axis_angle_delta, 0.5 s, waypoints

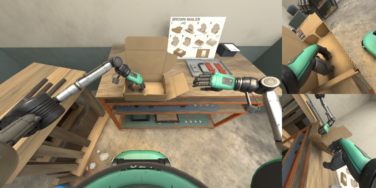R 468 -317 104, 48 36 -80, 11 88 46, 45, tips 15 17 125, 21 76 125, 4 76 125, -13 77 121, -27 79 109. L 516 27 17, 0 1 -100, 5 100 1, 27, tips 16 -26 124, 24 -68 125, 6 -68 125, -10 -41 64, -22 -39 59. Base. Head 0 46. Camera 135 0 495, 59 0 -81, 0 -100 0

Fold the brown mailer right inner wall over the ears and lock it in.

right position: 2.0 -1.4 -1.7; rotation: -0.48 -0.68 0.55 4.6; gripper: 4.5; thumb: 0.0 0.0 0.0; index: 0.0 0.0 0.0; ring: 0.0 0.0 0.0
left position: -0.1 0.4 -1.6; rotation: 0.68 0.73 -0.09 0.6; gripper: 3.0; thumb: -0.1 0.0 0.1; index: 0.0 -0.1 0.1; middle: 0.0 -0.2 0.1; ring: 0.0 0.0 -0.1; little: 0.0 -0.1 -0.1
base: 0.0 0.0 0.0
head: 0.2 0.0
